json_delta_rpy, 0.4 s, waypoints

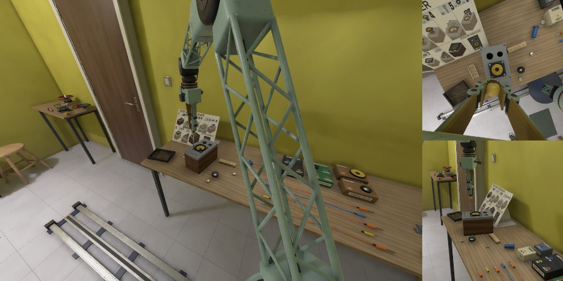R 849 -41 316, 0 0 -100, -99 -17 0, 30. Base. Head -24 32. Camera 62 174 722, 77 -34 -54, -40 -92 0

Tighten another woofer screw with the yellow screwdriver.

{"arm": {"position": {"x": 2.7, "y": 0.4, "z": -0.1}, "rotation": {"roll": 0.1, "pitch": 0.0, "yaw": 36.9}, "grip": 0.13}}
